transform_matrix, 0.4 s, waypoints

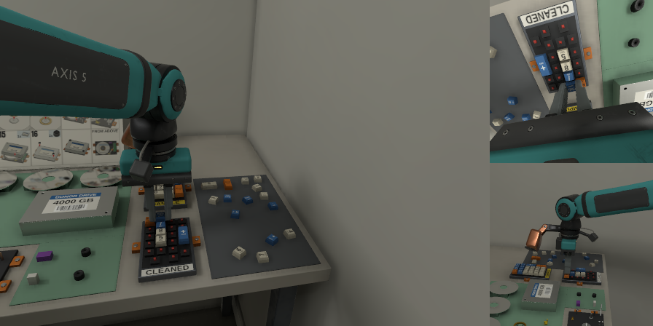R 546 191 37, 0 0 -100, -77 63 0, 16. Camera 255 -191 379, 74 51 -45, 60 -80 7
matrix: -0.633 -0.774 0.000 0.546 -0.774 0.633 0.002 0.191 -0.001 0.001 -1.000 0.037; gripper: 0.016

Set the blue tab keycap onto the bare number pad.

matrix: -0.633 -0.774 0.000 0.546 -0.774 0.633 0.001 0.191 -0.001 0.001 -1.000 0.041; gripper: 0.031
